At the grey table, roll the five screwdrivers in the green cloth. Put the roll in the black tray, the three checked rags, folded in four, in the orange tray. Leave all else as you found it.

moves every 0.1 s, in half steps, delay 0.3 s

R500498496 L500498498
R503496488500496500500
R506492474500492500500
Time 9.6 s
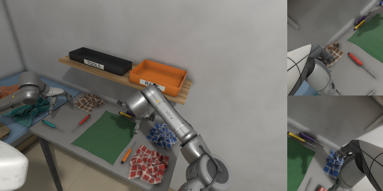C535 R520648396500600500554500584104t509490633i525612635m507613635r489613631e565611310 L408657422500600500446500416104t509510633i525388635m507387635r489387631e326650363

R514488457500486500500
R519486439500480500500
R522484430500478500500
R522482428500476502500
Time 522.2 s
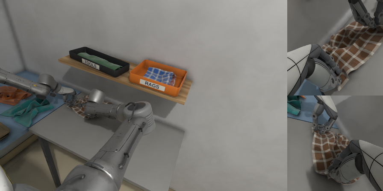C535 R444679441499600502463498593000t517544634i525555636m506556637r489551632e512601354 L403685464504600501424504435000t517461634i525442636m507447636r488448632e325590396

Rt502522491 Lt501495500
Rt502522491 L500512496t500496499i499502499m499501499
Rt502522491 Lt501488496i497506498m499504498
Rt502522491 Lt502480492i496511496m499506497
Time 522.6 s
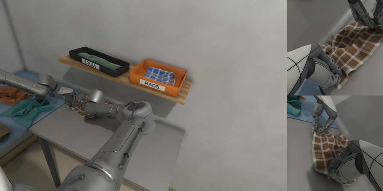C535 R444679441499600502463498593000t517544634i525555636m506556637r489551632e512601354 L403685463504600501424504435000t517457635i526447635m507449636r488449632e325590396

Rt502522491 Lt502478491i496513495m500506497
Rt502522491 Lt502479491m500505497
Rt502522491 Lt502480491i497514494
Rt502522491 Lt502480491
Rt502522491 Lt502480491
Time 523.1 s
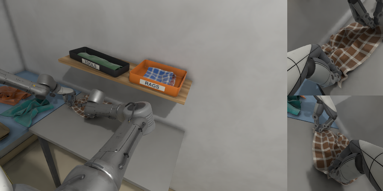C535 R444679441499600502463498593000t517544634i525555636m506556637r489551632e512601354 L403685463504600501424504435000t518454634i523446636m507451635r488449632e325590396

R502500500t502522491 Lt502480491
Rt502522491 Lt502480492
Rt502522491 Lt502480492
Rt502522491 Lt502480492
Rt502522491 Lt502480492
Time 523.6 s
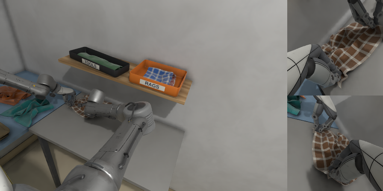C535 R444679441499600502463498593000t517544634i525555636m506556637r489551632e512601354 L403685463504600501424504435000t518454634i523446636m507450635r488449632e325590396

Rt502522491 L500508496t502480492
Rt502522491 L500506496t502480492
Rt502522491 L500500496t502480492
Rt502522491 L500494496t502480492
Rt502522491 L500488496t502480492
Rt502522491 L500482496t502481492
R500496496t502522491 L500480496t502481492
Rt502522491 L501482494t502481492
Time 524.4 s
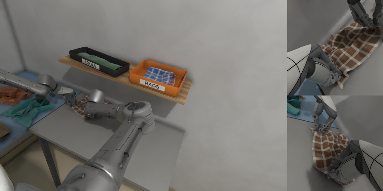C535 R445680442499600502463498593000t517544634i525555636m506556637r489551632e512601354 L403684463504600501424504435000t518453634i524445636m507452634r488449632e325589395

Rt502522491 L502484496t502481492
Rt502522491 L502486496t500498499i501504498m500494501r500496500
Rt502522491 L502490496
Rt502522491 Lt500495499i500505498m500496501
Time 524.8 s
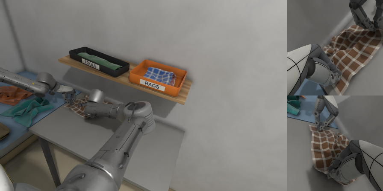C535 R444679442499600502463498593000t517544634i525555636m506556637r489551632e512601354 L403681463504600501424504435000t518453634i524445636m507453634r488449632e324587395

Rt502522491 Lt501485494i497511495m500500499
Rt502522491 Lt500493497i498507497m500499500
Rt502522491 Lt500502500i499503499m500496502
Rt502522491 Lt500501500i499504499
Rt502522491 Lt500502500i499502499m500495502r500498500
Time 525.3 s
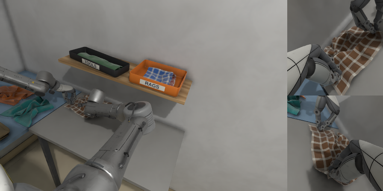C535 R444679442499600502463498593000t517544634i525555636m506556637r489551632e512601354 L403680463504600501424504435000t518453633i526443636m506449634r488445632e324586395

Rt502522491 L500498498500498500500t498512501i501492501m500488502r500490501
Rt502522491 L500498500500494500500t496523501i502477502m500475504r500481501
Rt502522491 L500498500500492500500t496525500i500478500m500475501r500478500
Rt502522491 L500498500502490500500i499483498m500482499r500485499
Rt502522491 L498498502502488500500i498493498r500491499
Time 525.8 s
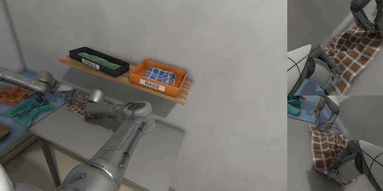C535 R444679442499600502463498593000t517544634i525555636m506556637r489551632e512601354 L403680463505600501425504434013t516464634i526434637m506436636r488435632e324587395

Rt502522491 L498500502500488500500
Rt502522491 L500498502500490500500t500500501i499500500
Rt502522491 L500498500500490500500
Rt502522491 L500498500500488500500t500499500
